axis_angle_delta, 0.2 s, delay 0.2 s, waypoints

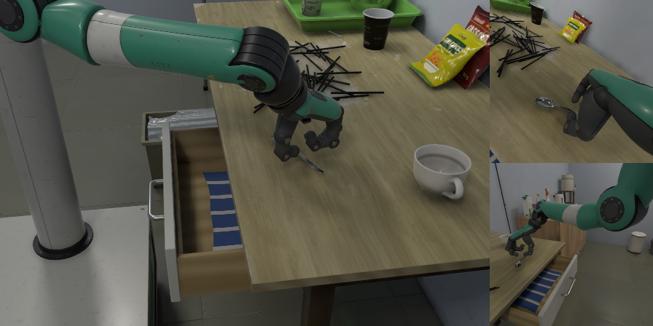R 224 554 755, -15 -4 -99, -32 95 2, 12, tips 24 36 133, 26 81 135, 9 54 93. Camera 965 336 1255, -82 12 -56, 15 99 0

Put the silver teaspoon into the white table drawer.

position: 0.0 0.0 -1.2; rotation: 0.82 -0.50 -0.27 0.2; thumb: 0.0 0.0 0.0; index: 0.0 0.0 0.0; middle: 0.0 0.0 0.0
